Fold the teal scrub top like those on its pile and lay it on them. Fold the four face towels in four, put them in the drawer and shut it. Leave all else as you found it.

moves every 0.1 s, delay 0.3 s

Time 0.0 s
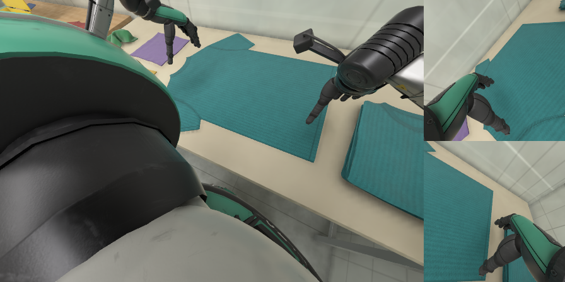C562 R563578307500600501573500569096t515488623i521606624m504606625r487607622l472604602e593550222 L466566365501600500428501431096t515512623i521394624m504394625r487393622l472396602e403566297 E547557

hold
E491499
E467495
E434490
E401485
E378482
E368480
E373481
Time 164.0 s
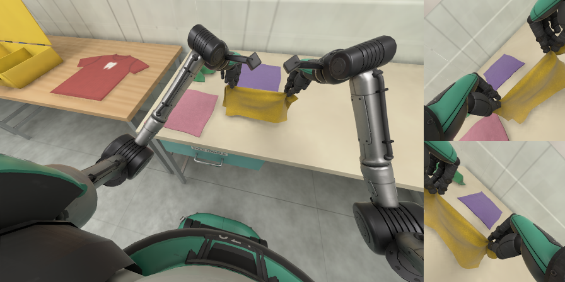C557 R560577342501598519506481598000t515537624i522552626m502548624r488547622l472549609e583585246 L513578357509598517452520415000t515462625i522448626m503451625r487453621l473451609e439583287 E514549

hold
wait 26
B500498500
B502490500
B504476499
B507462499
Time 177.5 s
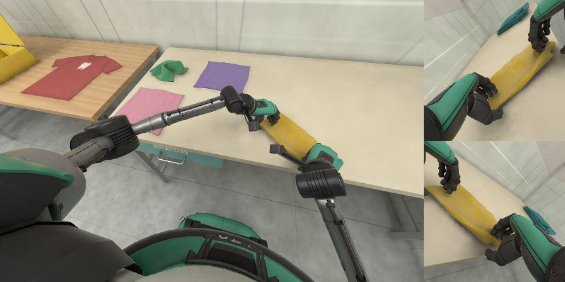C557 R572608293517597517570476567036t515521624i521572625m504572625r488572621l473575609e569600191 L546609335523597508408524470035t515478624i521428625m504428625r488428622l472426609e433571296 E514549

R508467514493496507500e502504548 L497467503498493507500
R509462523494494506500 L492463506498490505500
R506462530496493503500 L488463512499488503500
R501466534498491501500 L486467517500487501500
R499476527500493500500 L490477515500490500500
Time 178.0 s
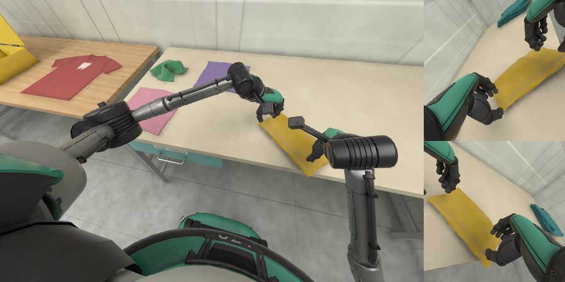C557 R573594298505600505568493573036t515521624i521572625m504572625r488572621l473575609e569602214 L544595336512599505409513460035t515478624i521428625m504428625r488428622l472426609e436564301 E514549

R499489513 L495489508
hold
R501500499500500500500
hold
hold
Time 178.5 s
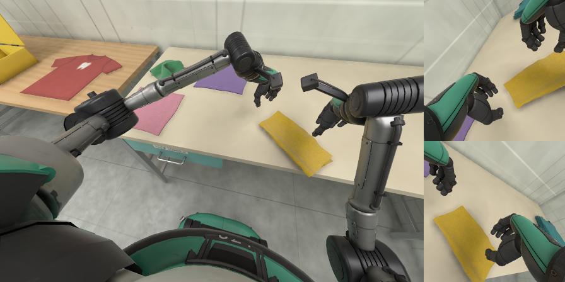C557 R574584309503600504561495579036t515521624i521572625m504572625r488572621l473575609e570598230 L540585341510599506415512448035t515478624i521428625m504428625r488428622l472426609e435560303 E514549

hold
hold
L501500499
hold
hold
hold
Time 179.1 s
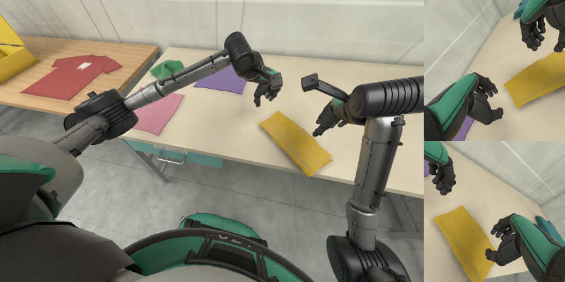C557 R574584309503600504561495579036t515521624i521572625m504572625r488572621l473575609e570598230 L540585341510599506415512448035t515478624i521428625m504428625r488428622l472426609e435560303 E514549

B500502500
B500511500
B499524500
B499536500
B499545501
B498551501
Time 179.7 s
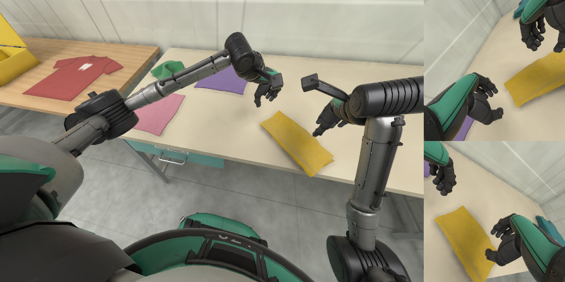C557 R573584309502600504561495579036t515521624i521572625m504572625r488572621l473575609e568598231 L539585341510599506415511448035t515478624i521428625m504428625r488428622l472426609e433560303 E514549

B498554500
B499554500
B499552500
B498546501
B499538501
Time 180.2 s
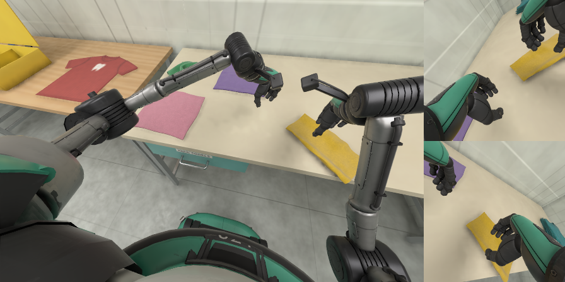C557 R574584309503600504561495579036t515521624i521572625m504572625r488572621l473575609e570598231 L540585341510599506415512448035t515478624i521428625m504428625r488428622l472426609e435560303 E514549

B499527500
B499514500
hold
hold
hold
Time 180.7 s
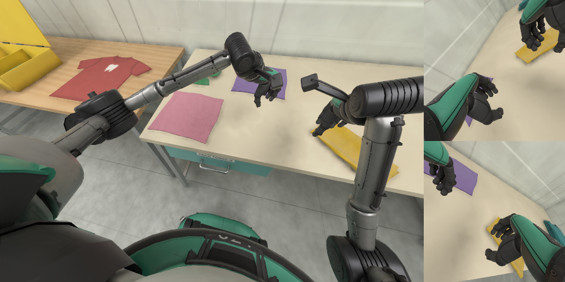C557 R574584309504600503561495579036t515521624i521572625m504572625r488572621l473575609e571598230 L540585341511599506415512448035t515478624i521428625m504428625r488428622l472426609e436560302 E514549

hold
R498499502 L498500502
R500501510502497499500 L498501508501498499500
R501503520504495499500 L498502515503495497500
R501503526505494498500 L496504520504494496500
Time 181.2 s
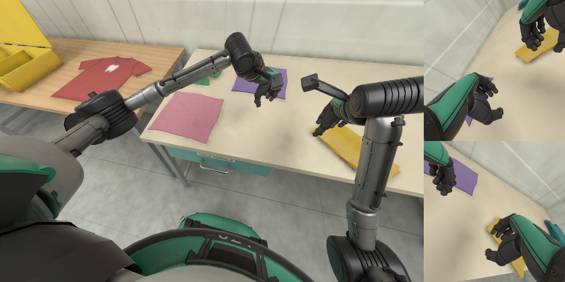C557 R574584309503600504561495579036t515521624i521572625m504572625r488572621l473575609e570598231 L540585342510599506415512448035t515478624i521428625m504428625r488428622l472426609e435560303 E514549

R499503530506493498500 L495504523504493496500
R499504532507492498500 L495504526504493496500
R500504534508491498500 L495504528505492496500
R500504537508490497500 L495505529506491495500
R500505539509490497500 L494505530506491495500
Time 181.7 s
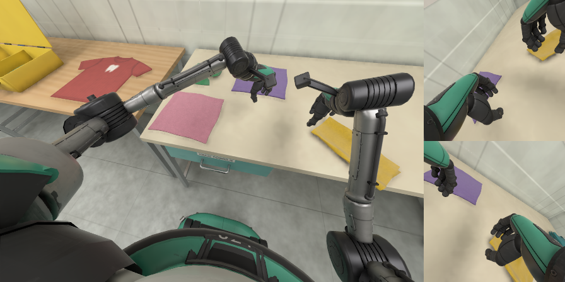C557 R574586325506599514549485586036t515521624i521572625m504572625r488572621l473575609e571597233 L538587355516598515424522439035t515478624i521428625m504428625r488428622l472426609e434562302 E514549

R500505540509490498500 L494505532506491495500
R501505542509490498500 L494505533506491495500
R501505543510489497500 L493506534506490494500
R500506544510489497500 L493506534507490494500
R500506544510489497500 L494506534507490494500e509504499
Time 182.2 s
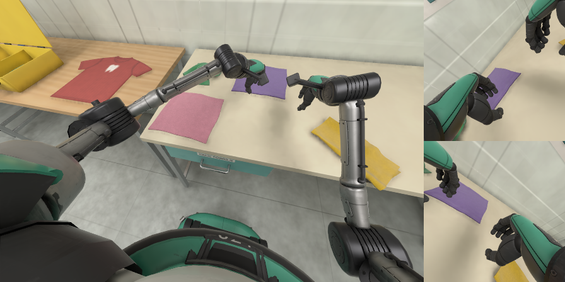C557 R575589348506595529532470590036t515521624i521572625m504572625r488572621l473575609e572594238 L534590372521594528437535430035t515478624i521428625m504428625r488428622l472426609e435564300 E514549

R500505544510489497500 L494506535506490494500
R501505543510489497500 L494505535506490494500
R501506542509489497500 L494506534506490495500
R501508540508491498500 L495511530505493497500
R500511537507493499500 L497516526503496498500
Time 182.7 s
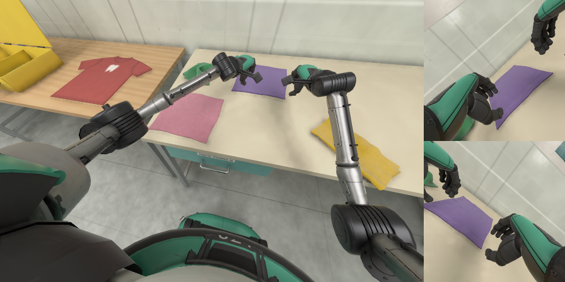C557 R575592370504590544513456589036t515521624i521572625m504572625r488572621l473575609e574588248 L531593390524588540453547425035t515478624i521428625m504428625r488428622l472426609e441567300 E514549

R500516533505496499500e503479521 L497519523502498499500
R501521529e501477522 L498520521
R503522525e494478522 L499520518
R501522520e489480521 L499519513
R500523511e490487514 L499519507
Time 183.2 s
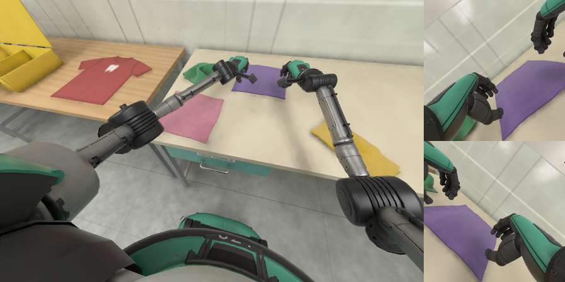C557 R576599390502585552502448585036t515521624i521572625m504572625r488572621l473575609e575577260 L529602404524585546460552424035t515478624i521428625m504428625r488428622l472426609e452565300 E514549

R500522504e493494507 L500518502
R500514500e496499503 L500511499
hold
Lt501503501
Lt501504501
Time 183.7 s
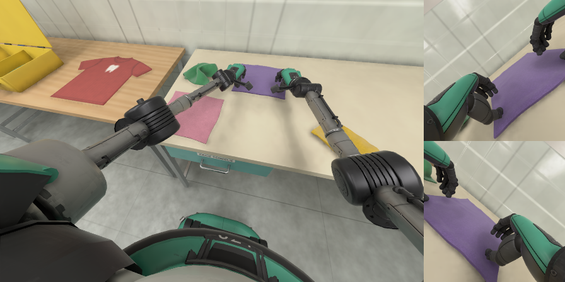C557 R576610395501585553502447585034t515523624i521572625m504572625r488572621l473575609e571571267 L529611407524585546460552425032t514476624i521428625m504428625r488428622l472426609e461563299 E514549

R500502499t499497501 L499502499t501505501
R498503493 L498503494
R496503487 L496503487t501506501
R496502482t500495501 L494503481t501507501
R495502479t500493501 L493503478t500509502
R494502476t500493501 L493503476
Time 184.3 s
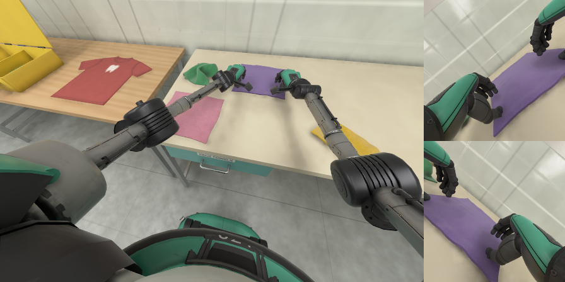C557 R575610393501585553502447585031t515526624i521572625m504572625r488572621l473575609e572575263 L528611405524585547460552425031t515474624i521428625m504428625r488428622l472426609e456567298 E514549

R494502474t501492501 L493503475t500510502
R494502473 L492503473t500511501
R494503472t501492501 L492504471e475515487
R494503471t500492501 L492504471t500511501e476514487
R493503471t500491501 L492504470499500500500t500511501e478513486
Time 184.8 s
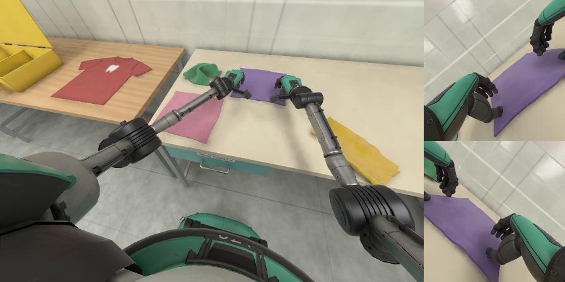C557 R573610381502585553502447585033t515524624i521572625m504572625r488572621l473575609e573587250 L525611394524585547460553425032t515475625i521428625m504428625r488428622l472426609e442578293 E514549

R493503471 L492505470e479512485
R493503472t500491501 L492505471t501511500
R494503473t500491501 L492505472t501512500
R494503474 L492504474
R494504476t500491501 L493504475t500512501
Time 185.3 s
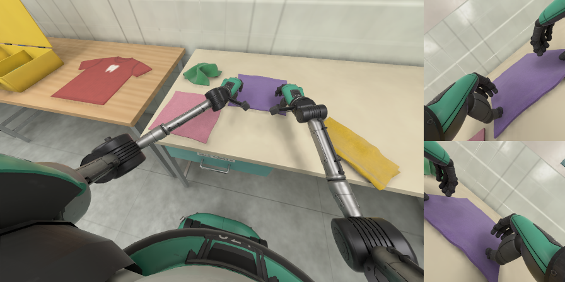C557 R568610365502585553502447585034t515523624i521572625m504572625r488572621l473575609e574595236 L521611377525585547461553425033t515476624i521428625m504428625r488428622l472426609e431584285 E514549

R495504478t500491501 L494505477
R496504480 L494505480
R496504483 L495505483
R498504490t500490501 L497505489
Lt499511502
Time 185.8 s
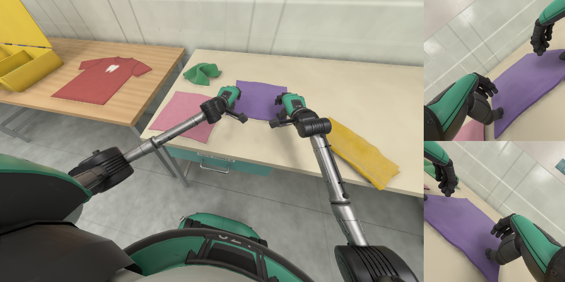C557 R566610353502585553502447585035t515523624i521572625m504572625r488572621l473575609e573599224 L518611366525585547461553425035t516478624i521428625m504428625r488428622l472426609e424588279 E514549

hold
hold
R500496500496500501500t500486500i500503500m500503500r500504500l500503500 L499497500497500501500t500515501i500497500m500497500r500496500l500497500
R500489501494500501500t500483500i500505500m500505500r500506500l500505500 L500491501495500503500t500518500i500495500m500495500r500495500l500495500
R502488506493501500500t500486500 L501490506494500504500t500516499i500496500e502487517
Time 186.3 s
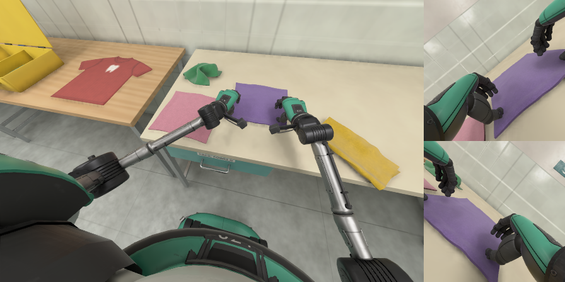C557 R565610350502585553502447585035t515523624i521572625m504572625r488572621l473575609e573600222 L517611362525585547461553425034t515478625i521428625m504428625r488428622l472426609e423588277 E514549

R503490509492501500500t499497500 L503491509493501504500
R503492512491500500500t500507500 L504493512492501504500t500497500
R503494513490500500500t500510500 L505494514491501505500t500490500
R504495514490501500500 L505495515491501505500t500489500
R504496515490501500500 L505495516491501505500
